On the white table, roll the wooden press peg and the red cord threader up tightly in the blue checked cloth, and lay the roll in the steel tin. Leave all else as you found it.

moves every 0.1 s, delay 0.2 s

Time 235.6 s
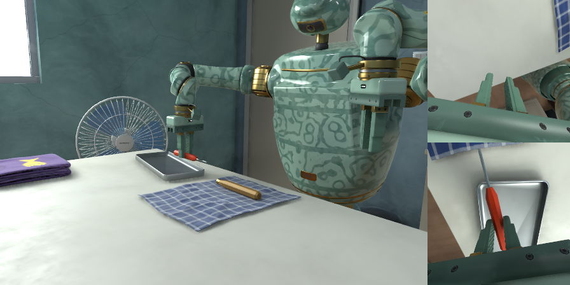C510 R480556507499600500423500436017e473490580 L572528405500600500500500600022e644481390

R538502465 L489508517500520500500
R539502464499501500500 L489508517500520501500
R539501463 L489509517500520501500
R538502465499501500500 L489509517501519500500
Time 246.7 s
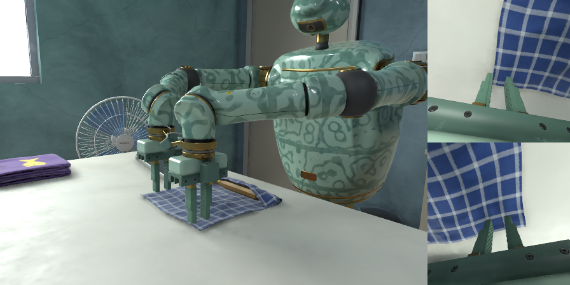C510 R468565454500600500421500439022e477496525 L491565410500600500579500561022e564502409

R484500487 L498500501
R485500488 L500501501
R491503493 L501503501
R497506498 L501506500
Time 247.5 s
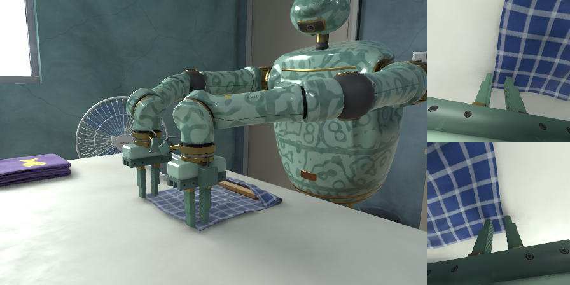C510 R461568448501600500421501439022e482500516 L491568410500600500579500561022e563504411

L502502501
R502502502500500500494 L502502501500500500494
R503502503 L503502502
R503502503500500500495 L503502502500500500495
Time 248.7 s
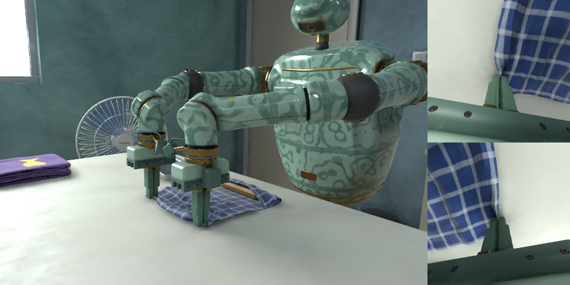C510 R463568449500600499421499439003e481499519 L492568411499600500579501561003e565504409

R505491504 L505491504
R510482508 L510481508
R516474512 L515474513
R524472518 L523471519
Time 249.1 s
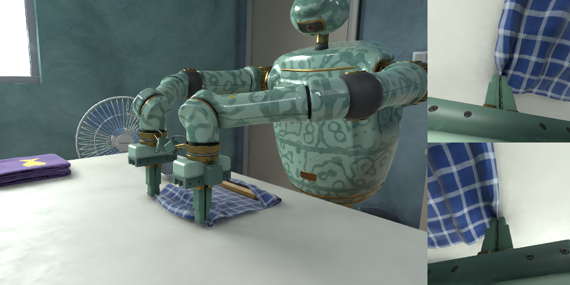C510 R465565451500600500421500439003e479497522 L494565413499600500579501561003e567501406

R530472522 L529472524
R535473526 L534472527501500499500e523475484
R537474529 L536473529e521474487
R538475530501500498500 L538475530
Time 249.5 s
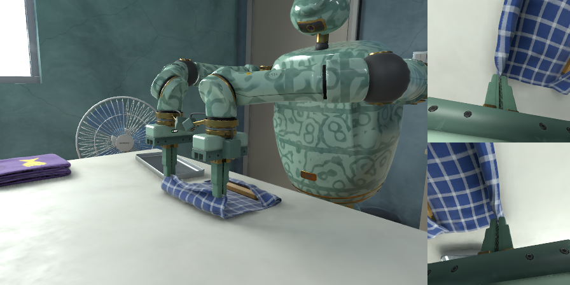C510 R476553460499600499421499439003e475488532 L506553422499600500579501561003e576492399

R539477530 L538477531502500498500
R541480531503500497500 L539480532503500497500
R542484532504500495500 L541483533503500496500
R543487532504500494500 L542486534504500495500
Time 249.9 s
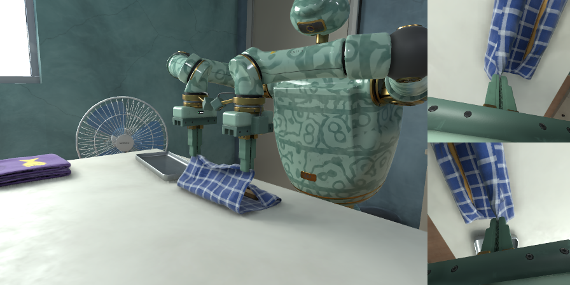C510 R493543473501600501421501438003e473482542 L522543435501600501579499561003e584483396

R543489533504500494500 L543488534505500494500
R543489534505500494500 L543489535505500494500
R542490532505501494500 L541490533504500494500
R536495527504501495500 L535495528504500495500
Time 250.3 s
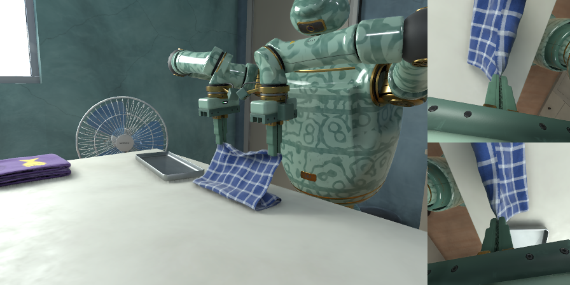C510 R508539485507600505422509439003e472481546 L538539447506600506579491561003e588478395

R530501523503500496500 L528501523503500496500
R520513516 L519513516502500497500
R512525509501500498500 L512524510
R507534505 L506534505501500499500
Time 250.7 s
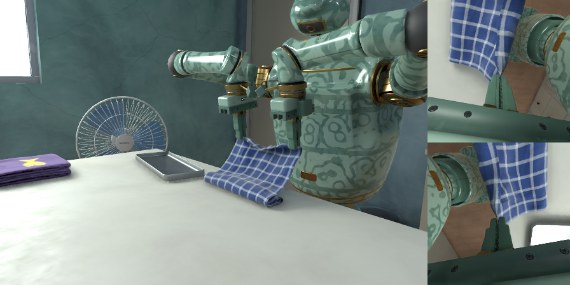C510 R523539496512599510422516440003e471484548 L552539458512599510578484561003e589475395

R504537503 L504537503
R502530502 L503530502
R501520501500500500519 L502520501500500500520
R501510501 L501509501
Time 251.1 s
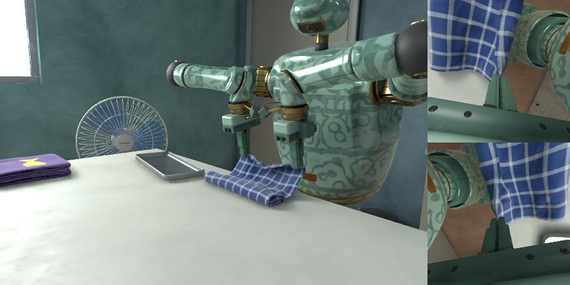C510 R525554497514598510422517440003e470492547 L554554459514599511578483561003e586485394

hold
L500500500
hold
hold
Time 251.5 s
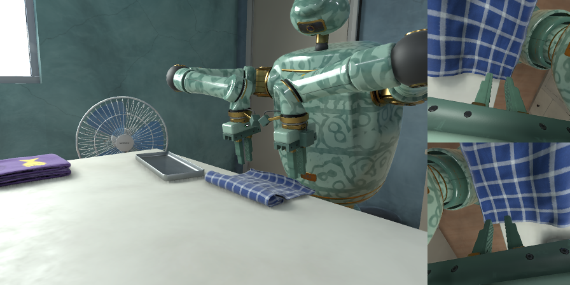C510 R525557498514598510422517440022e470494547 L554556459514599511578483561023e586487394

hold
hold
hold
hold
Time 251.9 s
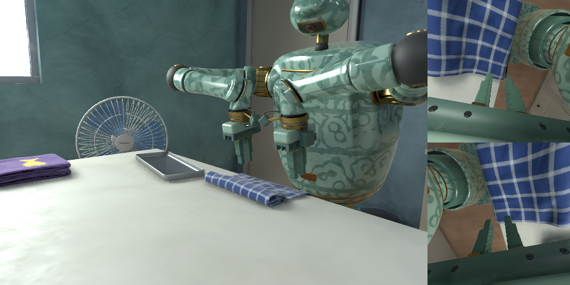C510 R525556497514598510422517440022e470494547 L554556459514599511578483561023e586487394

hold
hold
hold
hold
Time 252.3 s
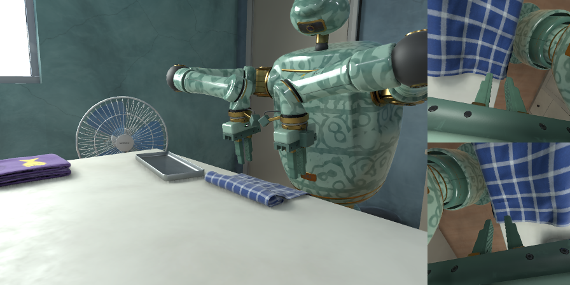C510 R525556497514598510422517440022e470494547 L554556459514599511578483561023e586487394

hold
hold
hold
hold
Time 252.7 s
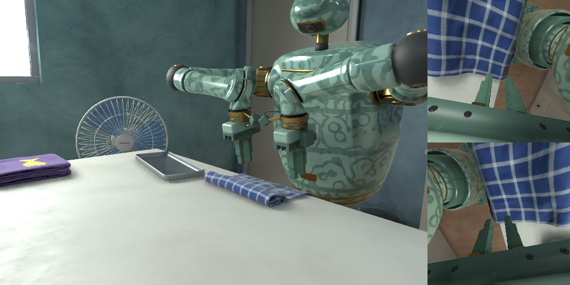C510 R525556497514598510422517440022e470494547 L554556459514599511578483561023e586487394

hold
R500498496500500501540 L499497495
R499496490499500501540 L496495488499500501500
R497496481499500502535 L491495475498500502500
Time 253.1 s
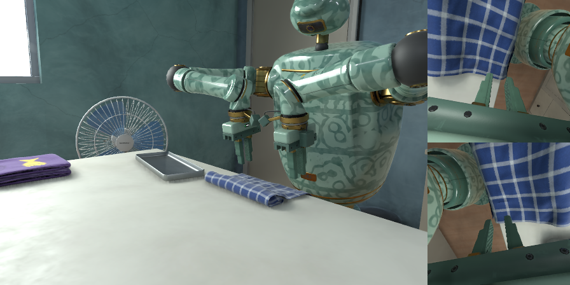C510 R525556497513599510422517440030e470494546 L554556459514599510578483561023e586487393

R495497473498500503500 L487495463498500503500
R494499466497500504500 L484496455497500504500
R494500462496500505500 L483497451496500505500
R494500462496500505500 L482498450496500504500
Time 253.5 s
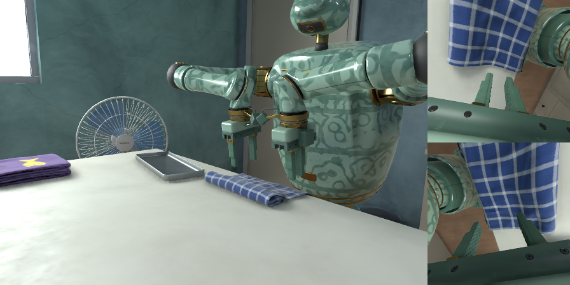C510 R523555486510599508421512439065e472492538 L548554444509599508578488561023e595486390

R494499462496500504500 L482498450496500504500
R493499463496500504500 L483497451496500504500
R494500467497500504500 L485497455496500504500
R496500475497500503500 L488498466497500503500
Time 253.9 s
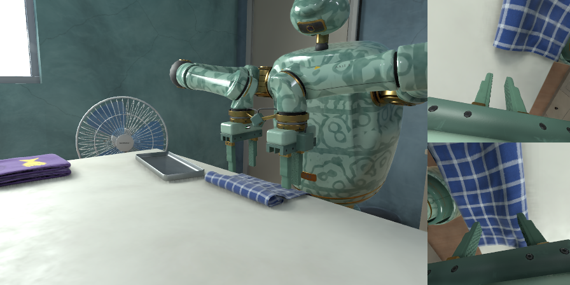C510 R520555471504600503421505439065e475491530 L541553426504600504579495561023e601488388

R497500483498500502500 L492499478498500503500
R498499492 L496499490
R500499498499500501500
hold
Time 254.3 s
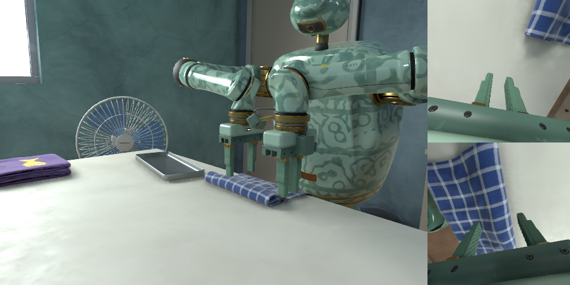C510 R518555462501600501421501439065e479490522 L537552413500600501579500561023e604489387

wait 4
L500500501
hold
hold
hold
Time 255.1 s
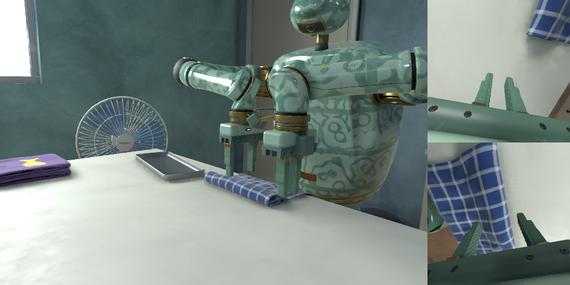C510 R518555462500600500421500439065e479490522 L536553413500600500579500561023e605490387

R501504501
R501509501
R501515501
R502519501
R502520501
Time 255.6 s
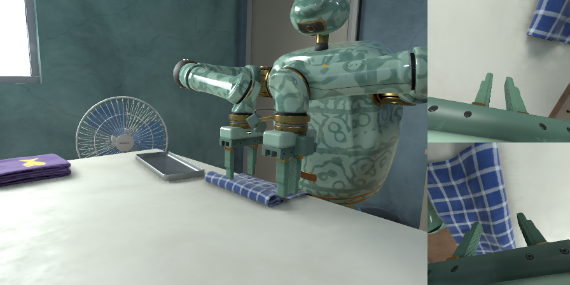C510 R519559462500600500421500439065e479492522 L536553413500600500579500561023e605490387

R500518501
R500513501
R500508500
hold
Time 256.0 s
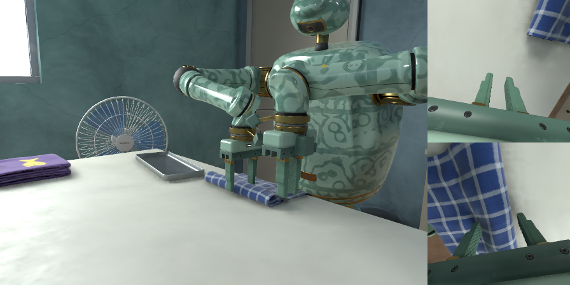C510 R519566462500600500421500439065e479496521 L536553413500600500579500561023e605490387

hold
R501500501500501500484
hold
R500500500500500500500
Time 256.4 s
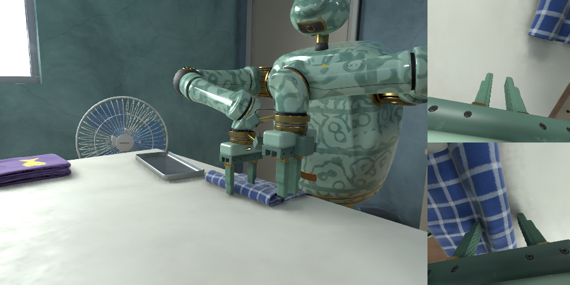C510 R519568462500600500420500439060e479497521 L536553413500600500579500561023e605490387

hold
hold
R501500501500500500492
hold
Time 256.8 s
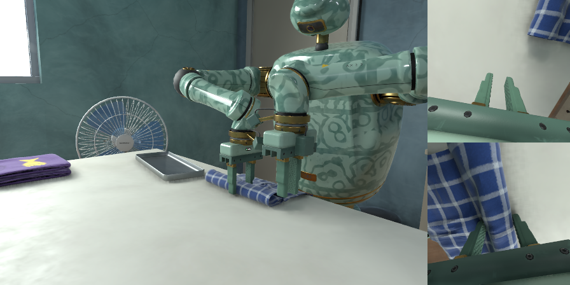C510 R519568462500600500420500439049e479497521 L536553413500600500579500561023e605490387

R500500500
hold
R500499500
hold
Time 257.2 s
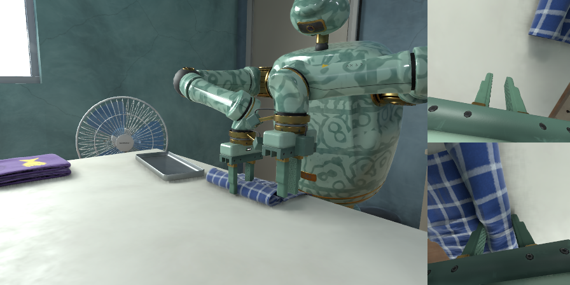C510 R519568462500600500420500440044e479498521 L536553413500600500579500561023e605490387

hold
hold
hold
R500494500
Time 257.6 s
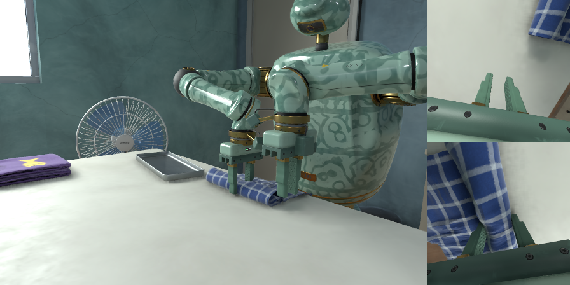C510 R519568462500600500420500439044e479497521 L536553413500600500579500561023e605490387

R500487500
R497477498
R493468494e500484502
R485462488
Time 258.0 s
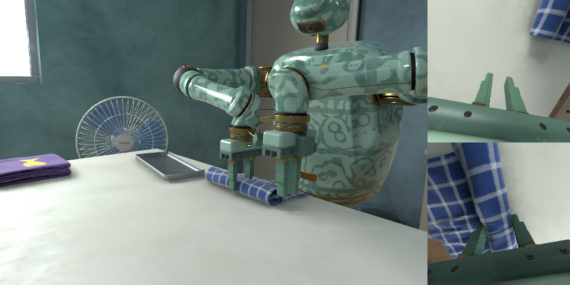C510 R518563461500600500420500439044e479494522 L536553413500600500579500561023e605490387

R477460482
R472460478
R470461476500499501500
R466466474
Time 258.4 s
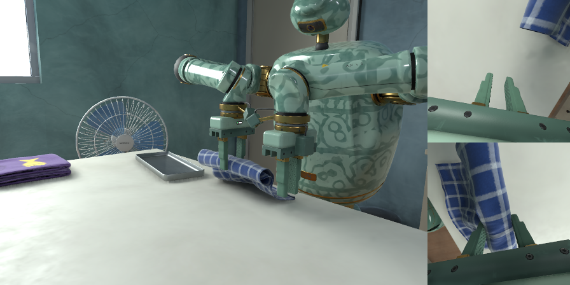C510 R509546455501600500420501439044e480485521 L536553413500600500579500561023e605490387

R463474473
R464483473
R469491476
R483502487
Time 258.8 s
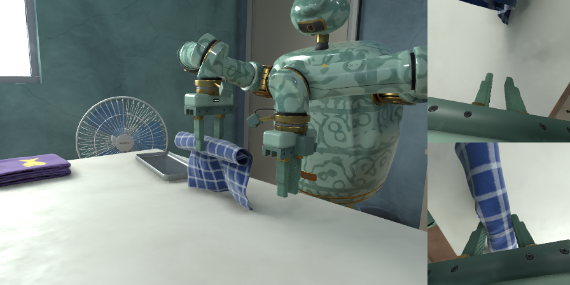C510 R495535443501600501421501439044e486478515 L536553413500600500579500561023e605490387

R500513500
R516523513
R526528520
R530530523
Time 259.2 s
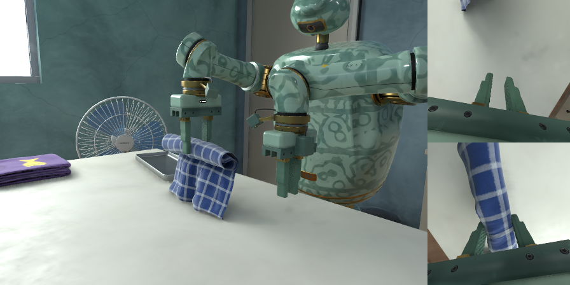C510 R493540442500600500421500439044e486481514 L536553413500600500579500561023e605490387

R530530524
R529529523500500499500
R528528522
R527527520e495520505
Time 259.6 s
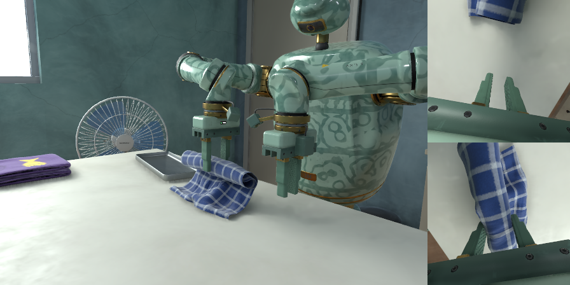C510 R505553451500600500421500439044e481488519 L536553413500600500579500561023e605490387

R523524518
R519520515
R515516512
R511512508
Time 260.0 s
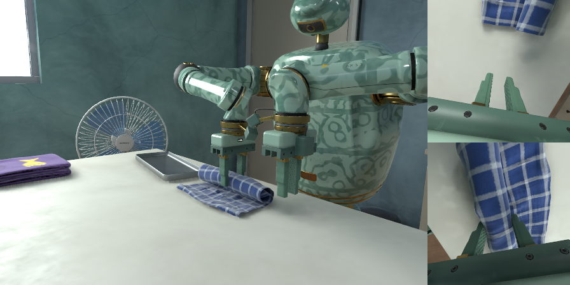C510 R515563459500600500421500439044e479495521 L536553413500600500579500561023e605490387

R507507505
R504503503
hold
hold
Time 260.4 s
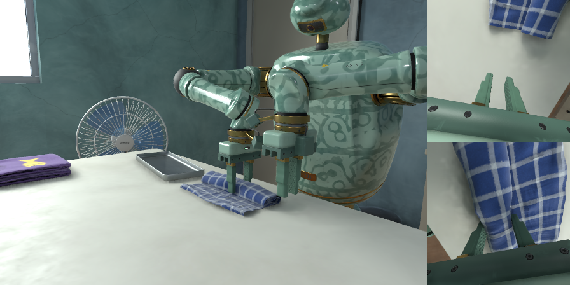C510 R518567461500600500421500439044e479497521 L536553413500600500579500561023e605490387

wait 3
R500500501500500500510
hold
hold
R500499500
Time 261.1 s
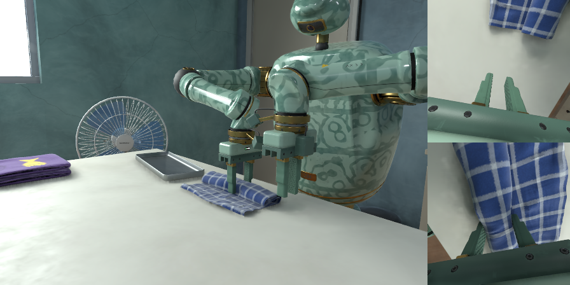C510 R518567461500600500421500439054e479498521 L536553413500600500579500561023e605490387

R499496500 L498499502
R498490500 L494500506
R492484501 L488502511
R483480501 L481504516
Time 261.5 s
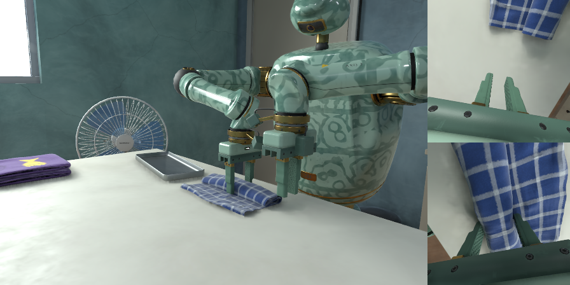C510 R518566461500600500421500439054e479496522 L536553413500600500579500561023e603490387

R472482502500500500468 L475505519
R463488504 L472506521
R458494504 L472507522
R458499504 L473509522
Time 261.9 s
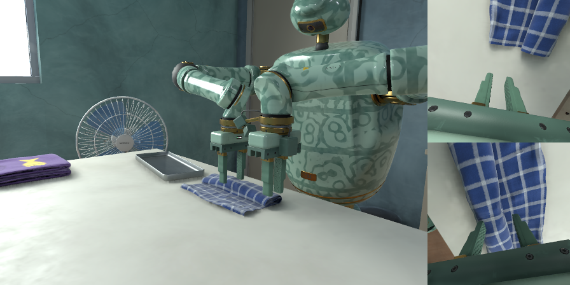C510 R509559462500600500421500439022e476491528 L527555420500600500579500562023e591490391

R463505504 L476512520
R470511503 L480515516
R480513502 L486515511
R489512501 L492512506
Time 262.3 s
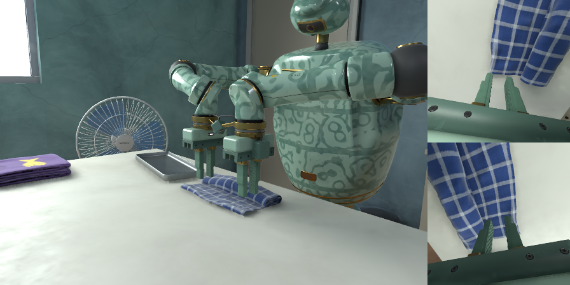C510 R493559463501600500421501439022e474491533 L517558428500600500579500562023e582492395

R496507501 L497507503
R500502500
R501500500 L500500501
hold
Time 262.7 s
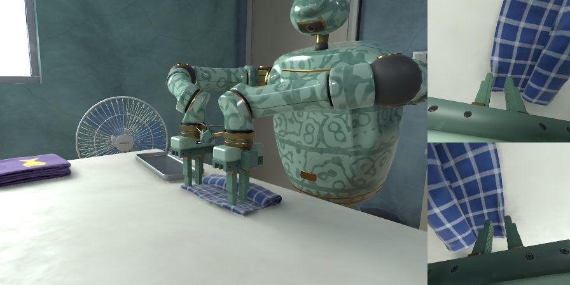C510 R487564464500600500421500439022e474494534 L513564431500600500579500562023e577496398

hold
R500504500 L500504501
R500508500 L499509501
R500510500 L499510501
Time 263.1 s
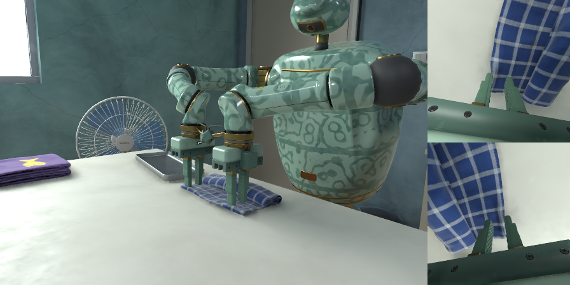C510 R487564464500600500421500439022e474494534 L513564432500600500579500562023e577496398

R500509500 L499508500
R501505500 L500505500
R501502501500500500493 L501502501500500500493
R502502501 L502501501
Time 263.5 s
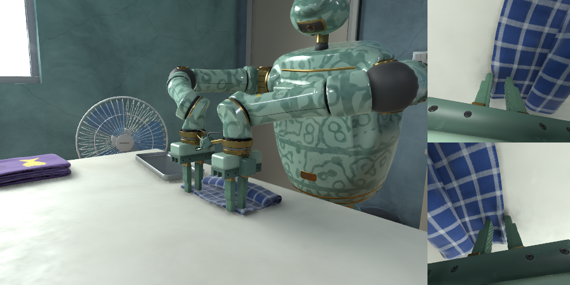C510 R487568463500600500421500439022e474496533 L512568432500600500579500561023e576499399

R502502502500500501495 L503501502500500500495
R502502503 L503501502
R502502503500500500495 L503501502500500500495
R503502503500500500495 L503501502500500499495
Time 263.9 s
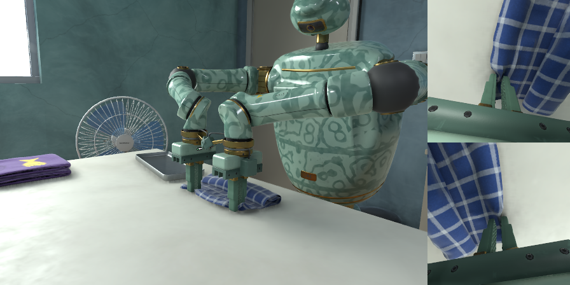C510 R488568464500600500421500439010e474496533 L513568432499600500579500561011e576499399

R503502503 L503501502
hold
L502501501
hold
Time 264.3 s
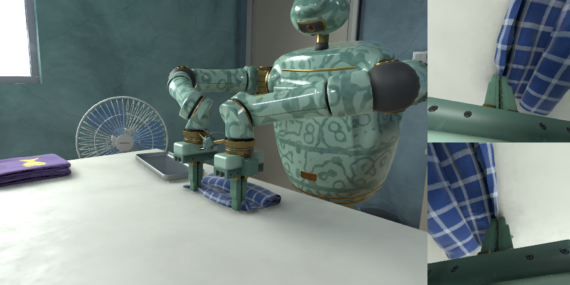C510 R489568465500600500421499439003e474496534 L514568433500600500579500561003e576499399

hold
R502498502 L502496502
R504492503 L504491503
R508483505 L507483506
R513477509 L512477510
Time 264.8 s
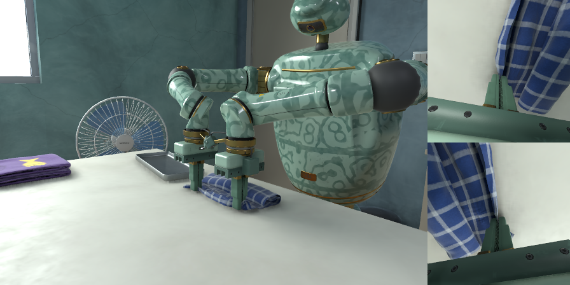C510 R490567465500600500421500439003e473495534 L514567434500600500579500562003e577498398

R519478515 L518478515
R523482518 L523482519
R527489520 L526490521500500500500
R528497521500500499500 L527497522
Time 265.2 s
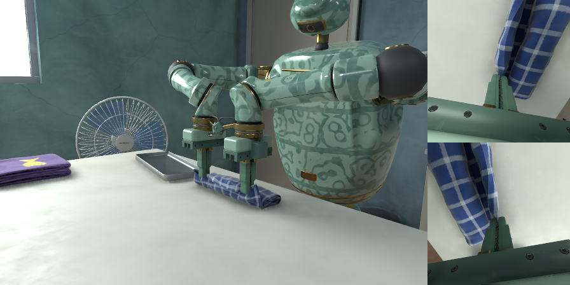C510 R497558471499600500421499439003e473490538 L522558439500600500579500561003e580491397

R526504520 L525503520
R521507517 L521507517
R515507512 L514507511
R509506507501500500509 L508505507500500500509
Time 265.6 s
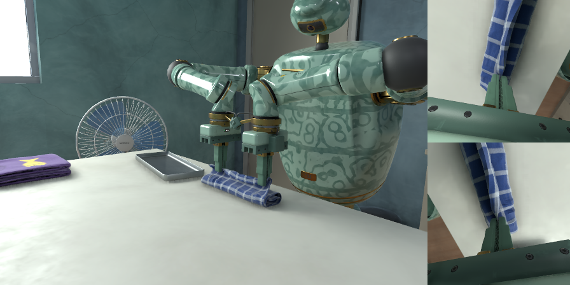C510 R506559478500600499421499439003e472490541 L531558447499600500579501561003e582489396

R504503503 L504503503
hold
hold
R501500500 L501500501
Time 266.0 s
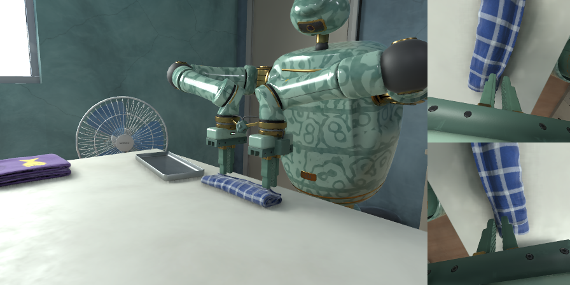C510 R510561481500600500421500439012e472492541 L534560449499600500579501561012e582490396

R504501503 L503500503
R507501506 L507501506
R512500509 L512500509
R515499512 L515499512
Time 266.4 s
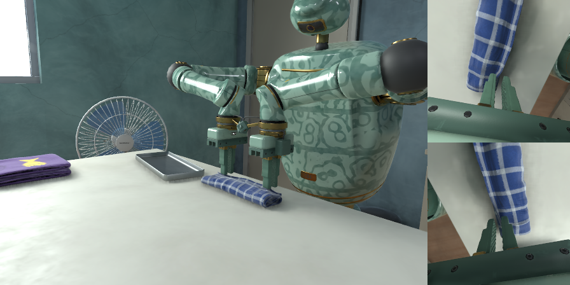C510 R511561482500600500421500439012e472492541 L535561450500600500579500562012e582490396

R514498511 L513498511
R510497508 L510497508
R505498504 L505497504
hold
